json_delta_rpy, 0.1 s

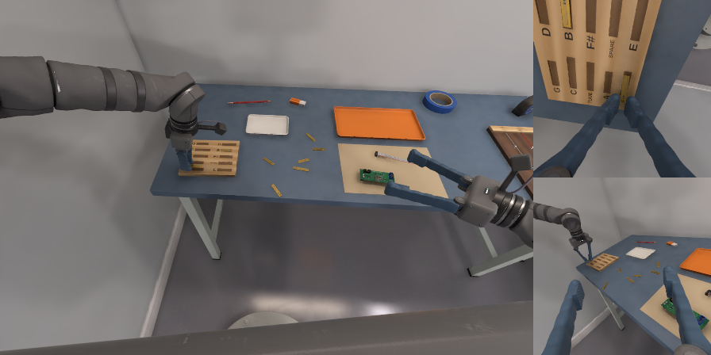R 393 -332 187, 69 70 -18, 69 -71 -14, 124. L 581 198 38, 2 22 -98, -99 12 0, 8. Camera 93 -6 617, 58 -5 -81, -8 -100 0

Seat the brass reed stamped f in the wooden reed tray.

{"left": {"position": {"x": 0.0, "y": 0.2, "z": -4.0}, "rotation": {"roll": 0.0, "pitch": 0.0, "yaw": -1.1}, "grip": 0.06}}
